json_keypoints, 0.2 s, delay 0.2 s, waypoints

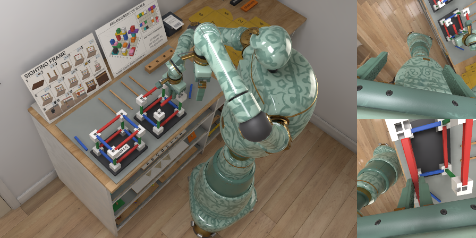R 371 -160 233, 0 -1 -100, 71 -71 1, 11. L 326 123 674, 0 0 -100, 0 -100 0, 110. Base. Camera 508 889 1612, -10 -55 -83, -100 5 9
{"right": {"points": [370.5, -158.7, 353.1, 359.6, -148.7, 233.0, 381.5, -170.5, 233.1]}, "left": {"points": [326.5, 123.3, 794.2, 326.0, 58.3, 674.2, 325.9, 188.3, 674.2]}, "base": [0.0, 0.0, 0.000]}

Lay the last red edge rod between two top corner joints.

{"right": {"points": [370.2, -146.1, 340.5, 363.3, -139.3, 220.5, 377.4, -153.4, 220.6]}, "left": {"points": [326.1, 122.9, 794.4, 326.0, 57.8, 674.5, 325.8, 187.8, 674.3]}, "base": [-0.2, -0.3, 0.000]}
